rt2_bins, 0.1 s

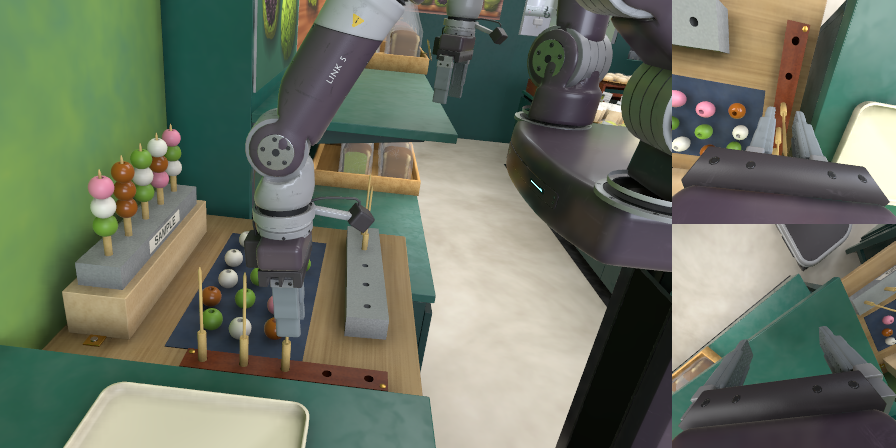R 219 -404 259, 0 0 -100, 43 90 0, 94. L 458 217 72, -10 0 -99, 0 100 0, 26. Base. Camera 393 740 450, 3 -91 -42, -99 -8 9

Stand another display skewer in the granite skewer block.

0 128 128 128 128 128 128 0 128 128 128 128 129 128 254 128 128 128
